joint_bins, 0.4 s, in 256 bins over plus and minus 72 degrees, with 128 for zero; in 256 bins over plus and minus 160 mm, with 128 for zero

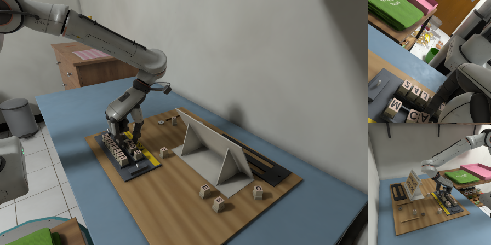R joints 13 34 86 -48 119 130, 514 -154 56, 0 -1 -100, -100 3 0, 6, tips 23 45 177, 23 82 178, 10 63 94, -14 59 84, -31 58 76. Torso joints 424. Base. Camera 296 -806 511, 51 71 -49, 81 -58 0

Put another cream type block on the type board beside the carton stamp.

128 126 127 125 133 125 0 128 128 128 128 128 128 128 128 129 128 128 128 128 128 130 128 128 128 128
